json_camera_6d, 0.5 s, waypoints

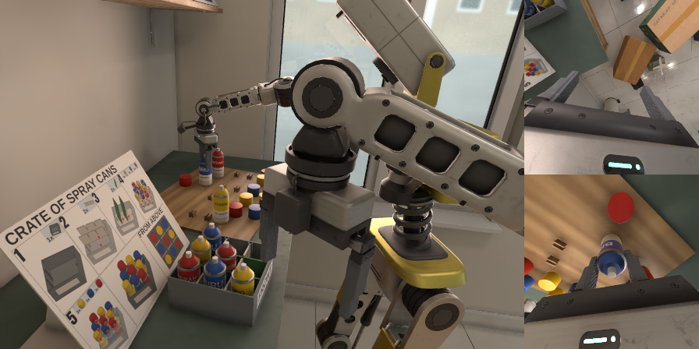R -211 -43 1296, -6 92 39, -50 -36 79, 46. L 49 116 402, -6 92 38, 68 32 -66, 110. Base. Camera 566, 6 -92 -38
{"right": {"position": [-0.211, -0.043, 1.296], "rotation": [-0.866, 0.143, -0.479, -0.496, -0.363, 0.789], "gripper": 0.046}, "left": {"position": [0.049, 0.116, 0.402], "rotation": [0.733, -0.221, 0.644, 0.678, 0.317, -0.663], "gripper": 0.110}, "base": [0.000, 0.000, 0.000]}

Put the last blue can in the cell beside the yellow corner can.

{"right": {"position": [-0.183, -0.074, 1.250], "rotation": [-0.867, 0.143, -0.478, -0.495, -0.356, 0.793], "gripper": 0.034}, "left": {"position": [0.050, 0.116, 0.402], "rotation": [0.733, -0.221, 0.644, 0.678, 0.317, -0.663], "gripper": 0.110}, "base": [0.000, 0.000, 0.000]}
